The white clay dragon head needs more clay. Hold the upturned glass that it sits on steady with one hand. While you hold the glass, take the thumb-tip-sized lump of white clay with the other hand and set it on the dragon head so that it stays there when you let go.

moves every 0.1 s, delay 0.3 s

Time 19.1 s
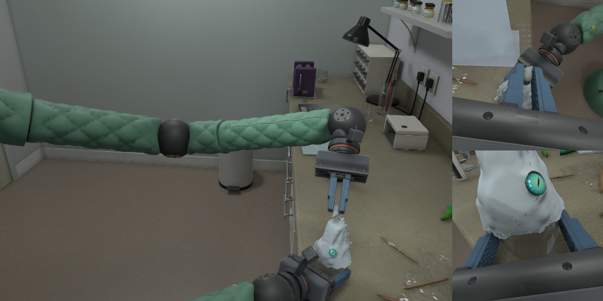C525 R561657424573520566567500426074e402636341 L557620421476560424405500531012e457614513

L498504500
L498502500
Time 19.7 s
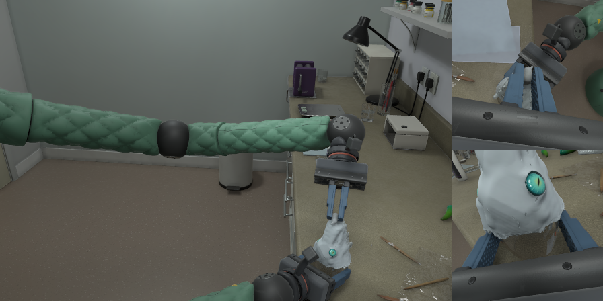C525 R561657424573520566567500426074e402636341 L557624421476560424405500531012e457615514

hold
L499498499
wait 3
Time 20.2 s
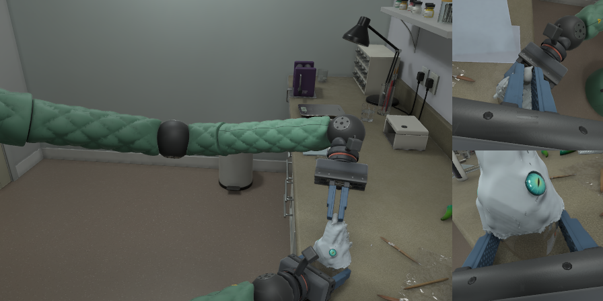C525 R561657424573520566567500426074e402636341 L557624421476560424405500531012e457615513

L498499500
hold
L499499500
hold
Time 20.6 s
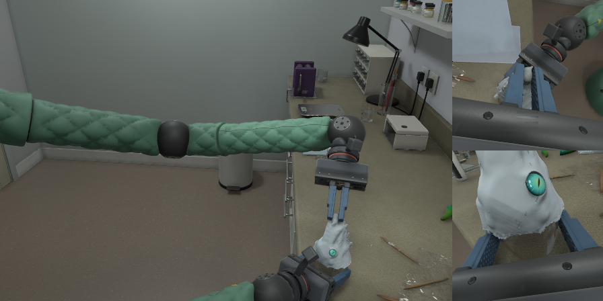C525 R561657424573520566567500426074e402636341 L558624421476560424405500531012e457615513

hold
hold
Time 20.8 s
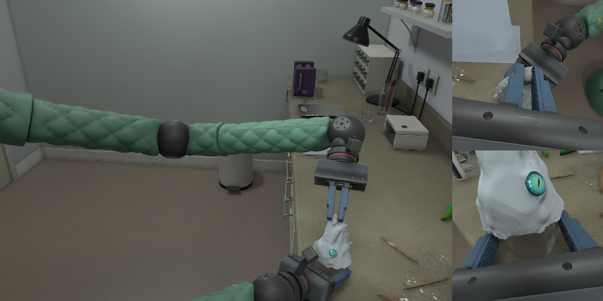C525 R561657424573520566567500426074e402636341 L558624421476560424405500531012e457615513

L498499499500500500518
hold
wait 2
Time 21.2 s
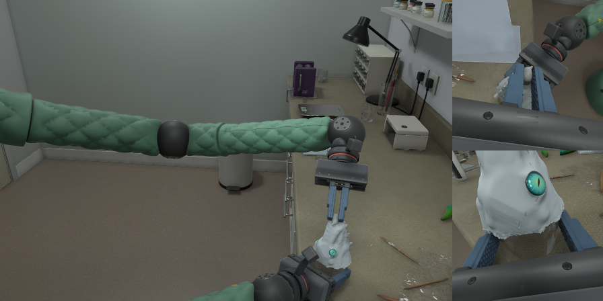C525 R561657424573520566567500426074e402636341 L558625421476560424405500531012e457615513

L499495500
L499489500
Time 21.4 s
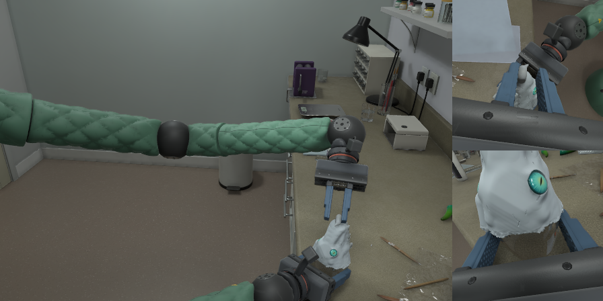C525 R561657424573520566567500426074e402636341 L557625421475560424405500531030e457615513

L497482502500499500540
L494476507498496500540
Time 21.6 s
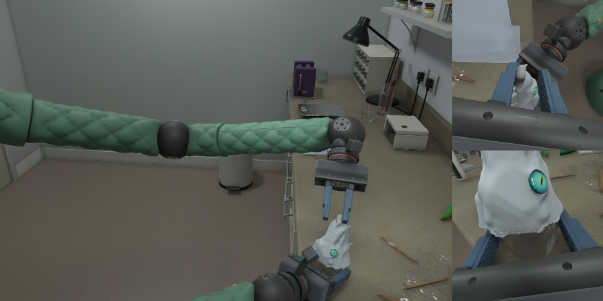C525 R561657424573520566567500426074e402636341 L557625421475560424405500531030e457615513

L492479516496492499540
L489491525493487499540
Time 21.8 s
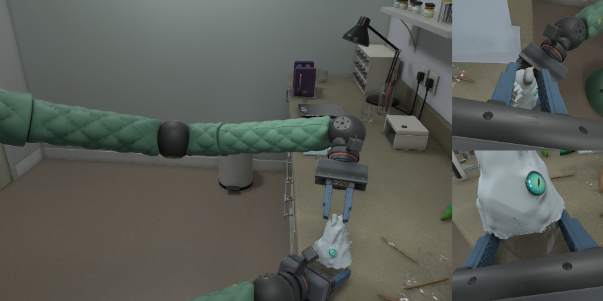C525 R561657424573520566567500426074e402636341 L558623421476560424405500531030e457614514

R497496499500500500521 L486501530491484500540
L485505532490483500524
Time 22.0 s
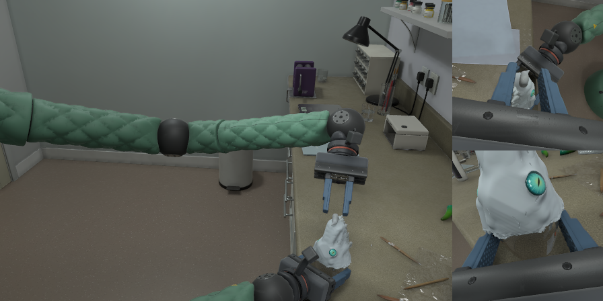C525 R561657424573520566567500426074e402636341 L557618423478559422404501527047e454614519

R496495497 L487509529490483499500
R494494494 L490516524490484499500
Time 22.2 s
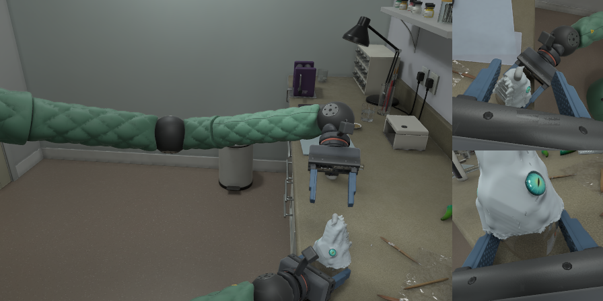C525 R560657424573520566567500426074e402636341 L554617429487555418402503517087e448616529

R488493487 L494527516490483499500
R480492481 L498537509490483500500
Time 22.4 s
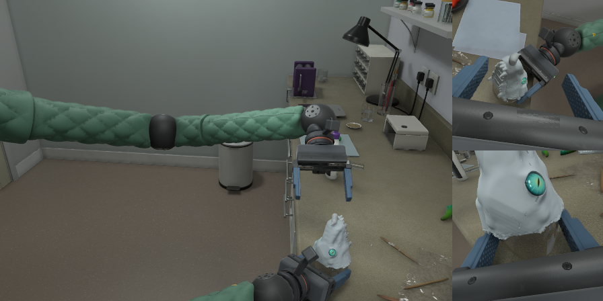C525 R560657424572520566567500426095e402636341 L552619435497549413400503505100e440618539

R472490474 L501545502491484500500e478526507
R466487470 L503549498491485499500
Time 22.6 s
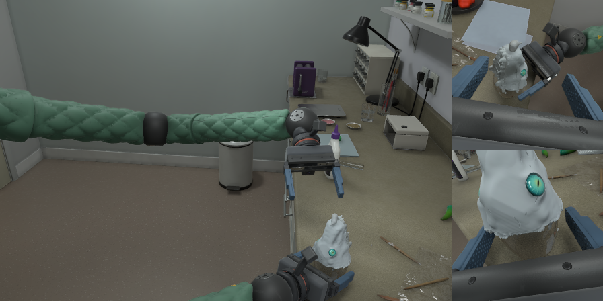C525 R559656423573520566567500426095e401636336 L550623439508543410400504493100e432620547

R462486468 L504546496492486499500
R460486466 L505542491493488500500
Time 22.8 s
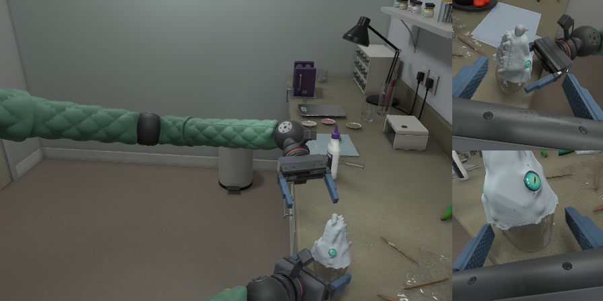C525 R556656420573520566567500426095e400637331 L550629441517538409401504484100e429622549

R462487469 L506528488496492500500
R467488472 L505516486498496500500
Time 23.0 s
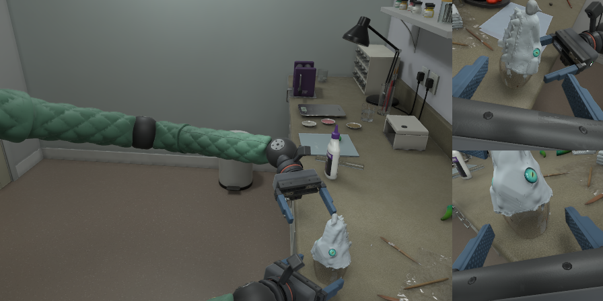C525 R548653412573520566567500426095e396635311 L551642440529531409405502470100e423630550

R473491480 L504504490
R481493487
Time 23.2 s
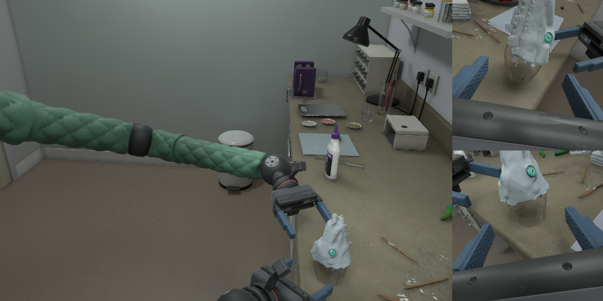C525 R540651406573520566567500426095e392632299 L553650439536527411407500463100e421636548

R488495495
L498498501
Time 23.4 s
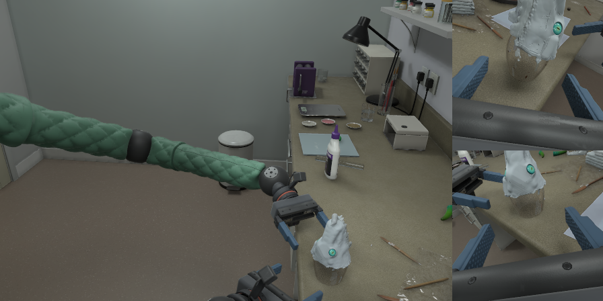C525 R535649400573520566567500426095e388632292 L554653436538526411408500461100e422638546

hold
hold
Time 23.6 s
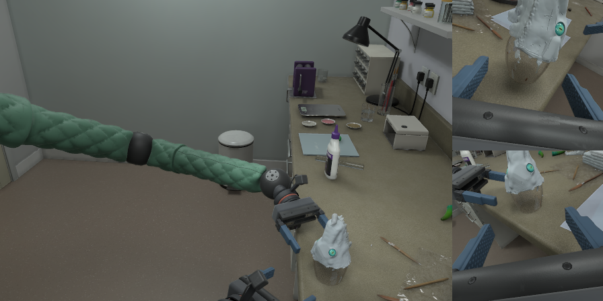C525 R532648398573520566567500426095e387633290 L554653435538526411408500461100e422638545

R497497500 L499498500
hold
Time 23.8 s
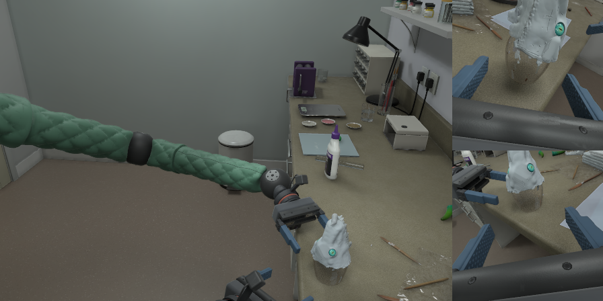C525 R531648398573520566567500426095e387633290 L554653435537526411408500461100e422638546

L499497500
hold
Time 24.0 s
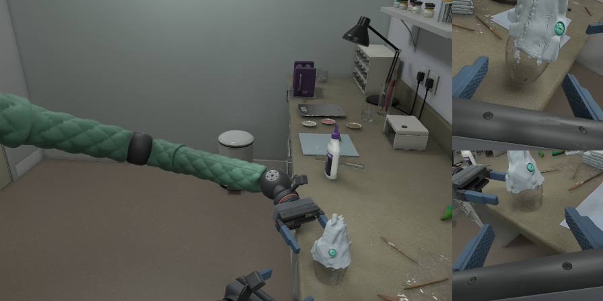C525 R531648398573520566567500426095e386633290 L554653435537526411408500461100e422638545

hold
L499498501
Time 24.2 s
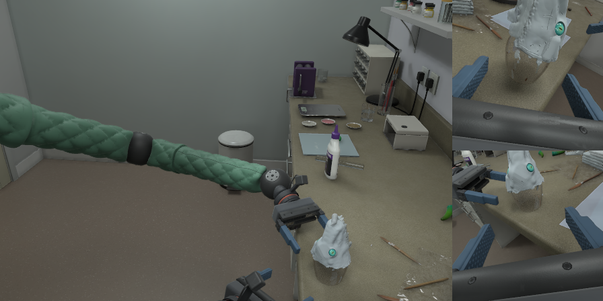C525 R531648397573520566567500426095e387633290 L554653435538526411408500461100e422638545

hold
hold
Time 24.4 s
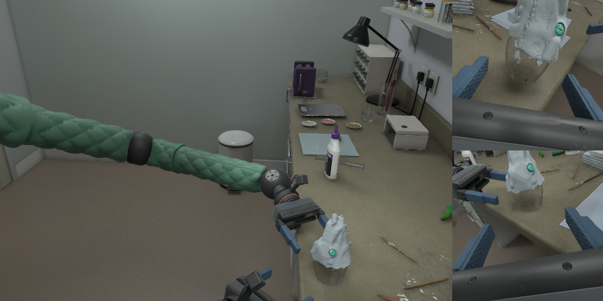C525 R531648398572520566567500426095e387633290 L554653435538526411408500461100e422638546

hold
L500499496500500499494
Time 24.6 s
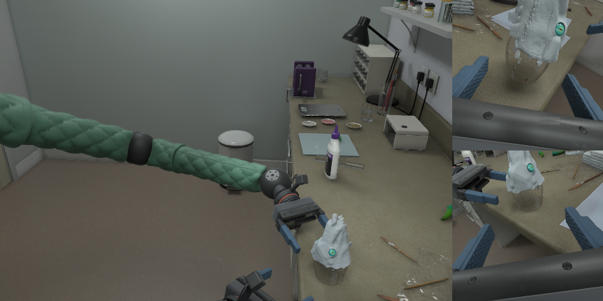C525 R531648398572520566567500426095e387633290 L554653436538526411408500461100e422638546

L502500492
L505502485
L507503479
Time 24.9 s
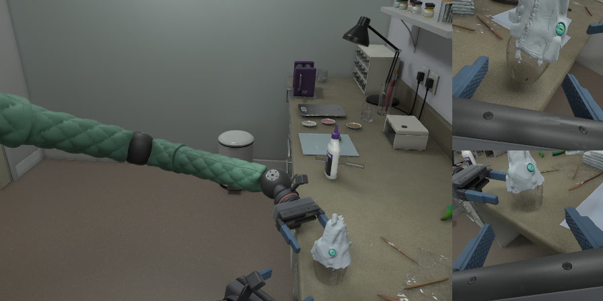C525 R531648398572520566567500426095e387633290 L554653436538526411408500461100e422638545

L508505474
L509505475
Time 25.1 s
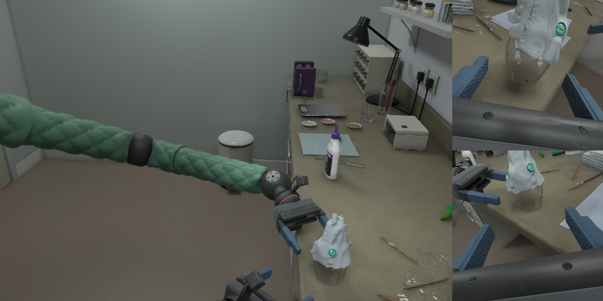C525 R531648398573520566567500426095e387633290 L555654433538526411408501461094e424639543

L508504478
L506502483
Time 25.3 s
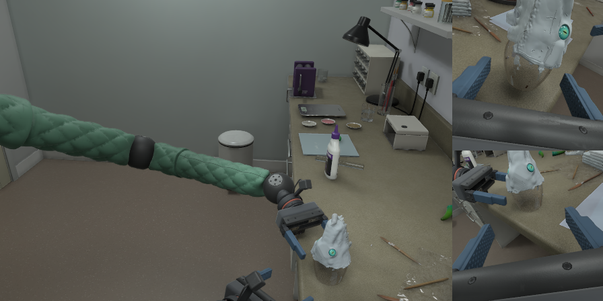C525 R531648398573520566567500426095e387633290 L557655429538526411408501461094e426641539

L503502488
L502500492
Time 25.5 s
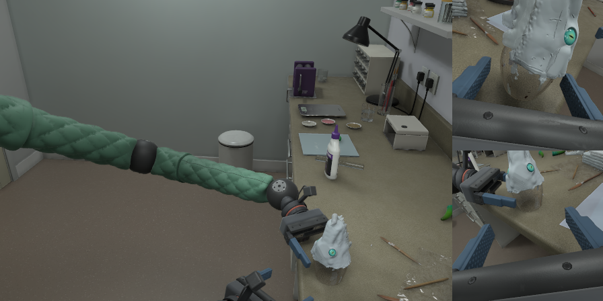C525 R531648398572520566567500426095e387633290 L559657423538526411408501461094e428643535

L500499497
L499498499
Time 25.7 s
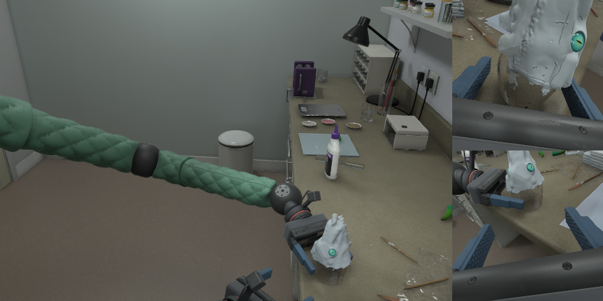C525 R531648398572520566567500426095e387633290 L560658420538526411408501461094e430644532

L499498500500500500476
hold
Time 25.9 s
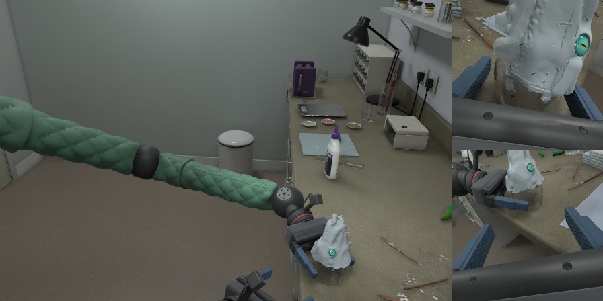C525 R531648398573520566567500426095e387633290 L561658419538526411408501461094e430644531

hold
hold
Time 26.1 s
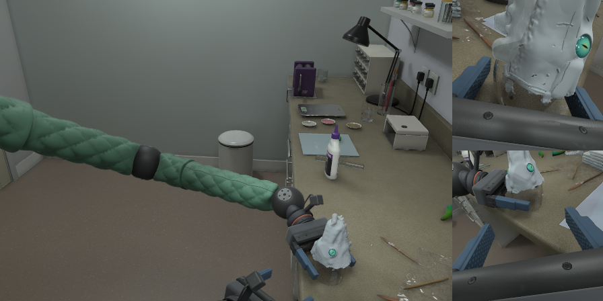C525 R531648398573520566567500426095e387633290 L561658419538526411408501461094e430644531

hold
hold
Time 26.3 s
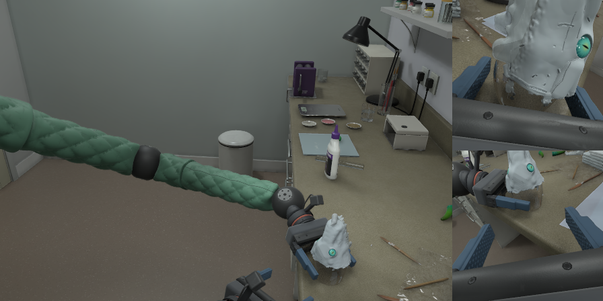C525 R531648398573520566567500426095e387633290 L561658419537526411408500461081e430644531

L498497500500500500493
hold
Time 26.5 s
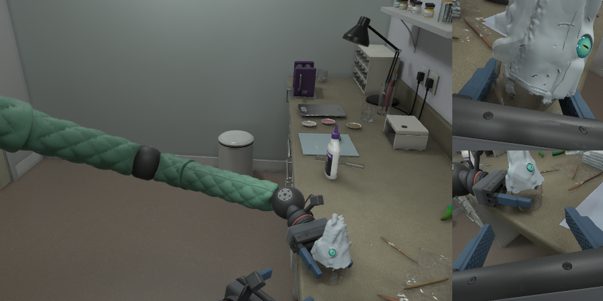C525 R531648398572520566567500426095e387633290 L561658419537526411408500461075e430644531

L499497500500500500504
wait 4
L500495503
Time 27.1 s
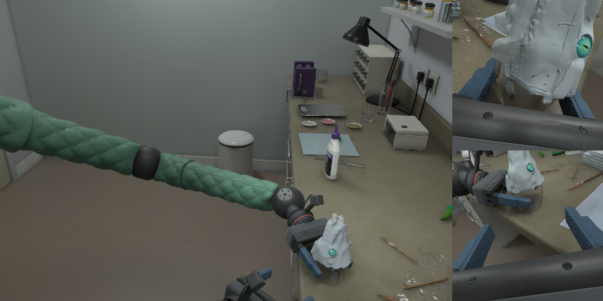C525 R531648398572520566567500426095e387633290 L561658419537526411408500461075e430644531

L502493508
L506489515500499500500e505495499
L510487523
L516486534500497500500
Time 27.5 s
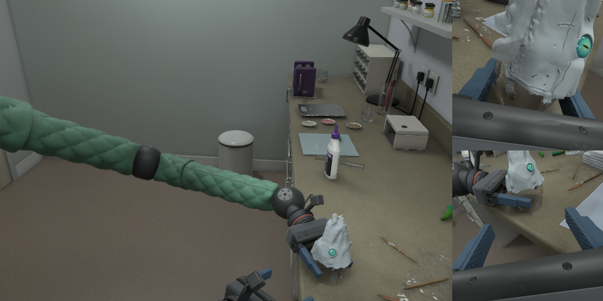C525 R531648398572520566567500426095e387633290 L561658420537526411408500461075e430644532

L519490540500496500500
L523493548500494499500
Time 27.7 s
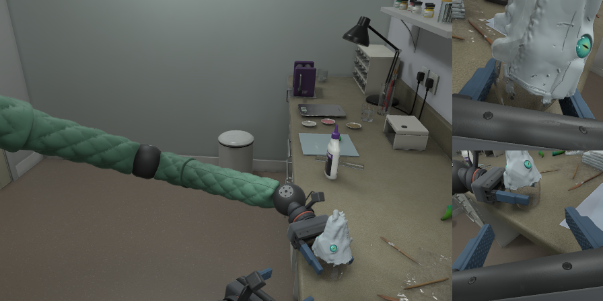C525 R531648398572520566567500426095e387633290 L563656423538526411408500461075e431641534

L526496552500493499500
L526497553500492500500
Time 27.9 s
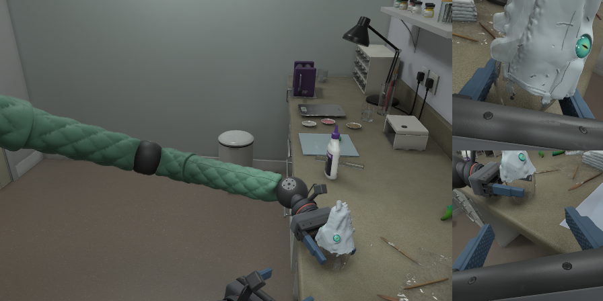C525 R531648398572520566567500426095e387633290 L567654430540526412409500459075e431640535

L526497552500492500500
L526497552500493500500e509495493
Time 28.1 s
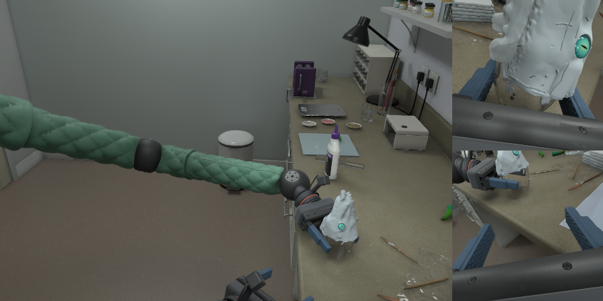C525 R531648398573520566567500426095e387633290 L572653441543526414411501455075e430639536

L525497550500493500500e511494491
L523496547500493500500
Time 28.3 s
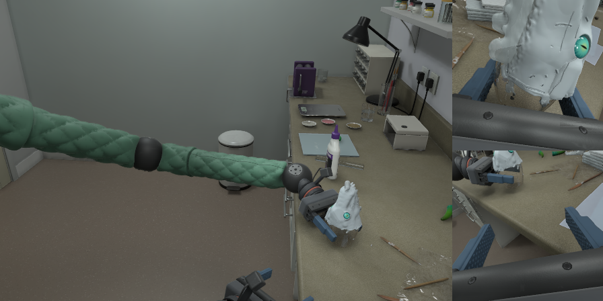C525 R531648398573520566567500426095e387633290 L578653452548526416413500450075e431638537

L519497540500494500500
L513500529500496499500
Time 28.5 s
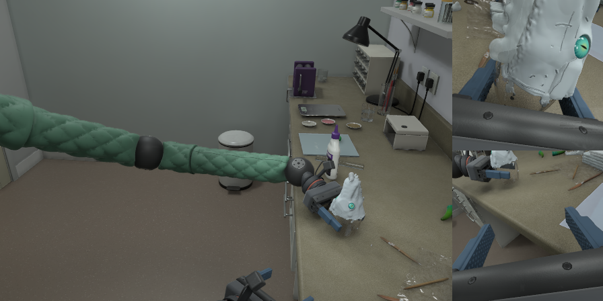C525 R531648398573520566567500426095e386633290 L584653462552526418415500447075e432636537

L509502521501497499500
L505506514
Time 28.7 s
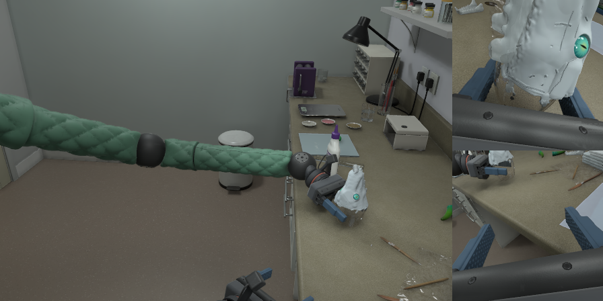C525 R531648398573520566567500426095e386633290 L589653471555526421418500443075e433635536

L502506508500499500500
L500506503
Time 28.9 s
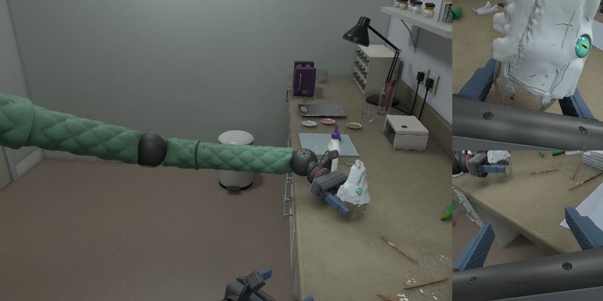C525 R531648398573520566567500426095e386633289 L592654477557526422420500441075e434635535

L499503501
L499500500
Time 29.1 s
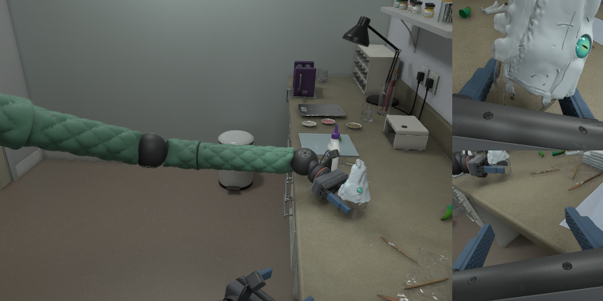C525 R531648398572520566567500426095e386633289 L593656480558526423420501440075e434635534

hold
L498497500
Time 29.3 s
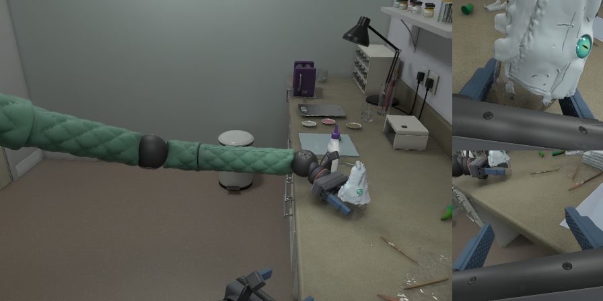C525 R531648398572520566567500426095e386633289 L593657480558526423420500440075e434636534

hold
hold
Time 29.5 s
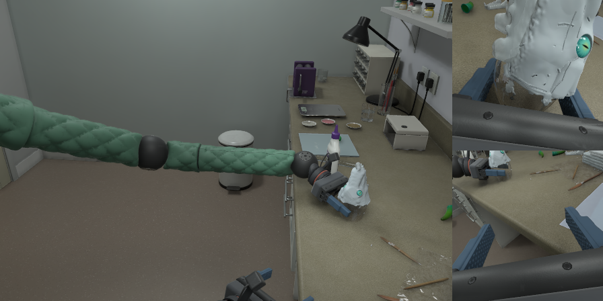C525 R531648398572520566567500426095e386633289 L593658480558526423420500440075e434636533

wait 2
L498498500500500500530
hold
L498498500
hold
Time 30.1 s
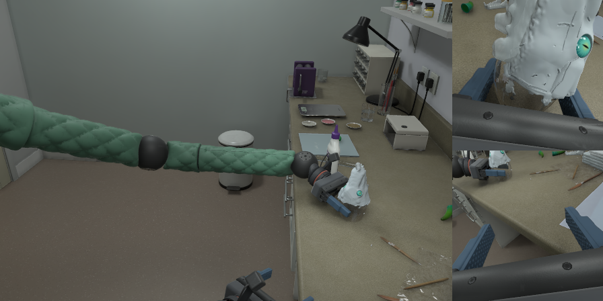C525 R531648398573520566567500426095e386633289 L593658480558526423420500440075e434636534

hold
hold
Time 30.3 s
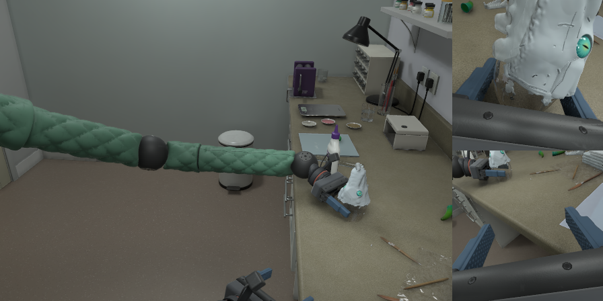C525 R531648398573520566567500426095e386633289 L593658480558526423420500440101e434636533

hold
L496496503
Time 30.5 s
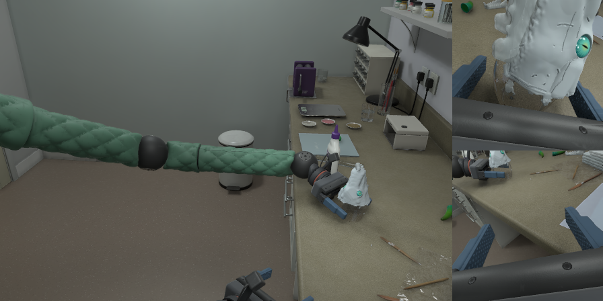C525 R531648398573520566567500426095e386633290 L593658480558526423420500440105e434636533

L493495508
L487492516
L481491522
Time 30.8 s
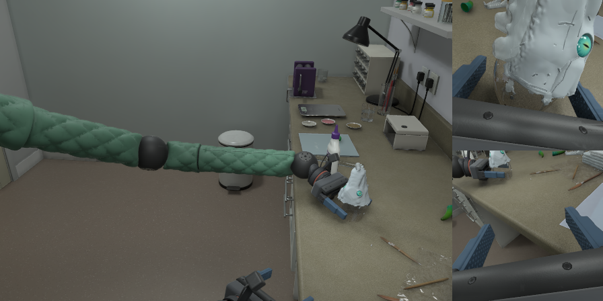C525 R531648398572520566567500426095e386633290 L593658480558526423420500440105e434636534

L476488529e485494521
L473486534
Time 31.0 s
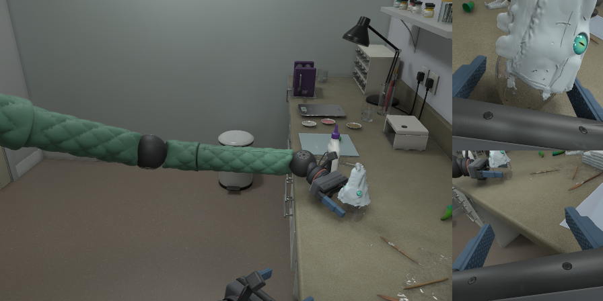C525 R531648398572520566567500426095e387633290 L591657483558526423420500440105e432636537

L474486533
L478489526
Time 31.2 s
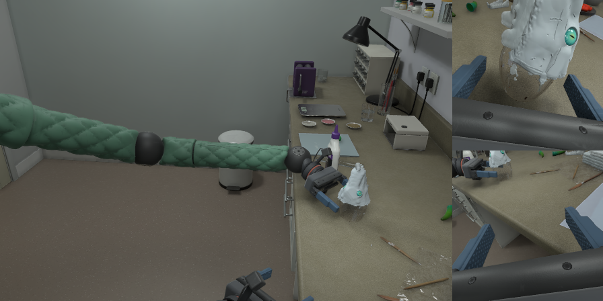C525 R531648398572520566567500426095e386633290 L587655489558526423420500440105e428634543

L484492517
L490494511
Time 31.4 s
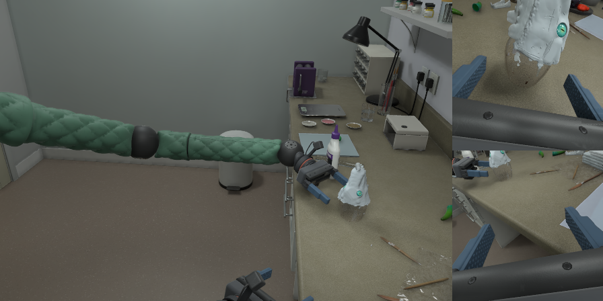C525 R531648398573520566567500426095e386633289 L581653496558526423420500440105e422632550

L494497505
R497498500
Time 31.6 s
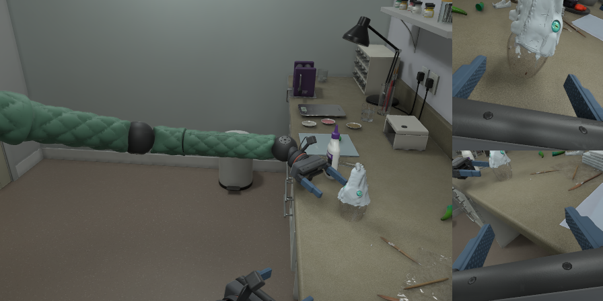C525 R531648397573520566567500426095e386633289 L578651500558526423420501440105e419630553

L498497500
hold
